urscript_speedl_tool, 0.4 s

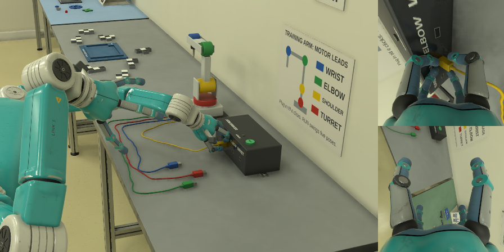R -110 450 1026, 61 58 55, 77 -25 -59, 126, tips 0 -73 123, 72 0 123, 0 72 123, -72 0 123. L 117 795 1613, 65 68 34, -23 61 -76, 27, tips 0 26 122, 13 0 117, 0 -15 118, -26 0 123. Base. Camera 848, 0 42 91, 100 -1 0

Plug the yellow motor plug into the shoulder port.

speedl(in_tool([0.000, 0.000, 0.000, 0.00, 0.00, 0.00]), a=5) # right
rq_move(0) # right
set_thumb([0.000, 0.000, 0.000]) # right
set_index([0.000, 0.000, 0.000]) # right
set_middle([0.000, 0.000, 0.000]) # right
set_ring([0.000, 0.000, 0.000]) # right
speedl(in_tool([0.002, -0.002, -0.051, -0.03, -0.01, -0.04]), a=5) # left
rq_move(152) # left
set_thumb([0.000, -0.002, 0.002]) # left
set_index([0.040, 0.000, 0.008]) # left
set_middle([0.000, -0.032, 0.008]) # left
set_ring([0.000, 0.000, 0.000]) # left
set_base([0.000, 0.000, 0.000])
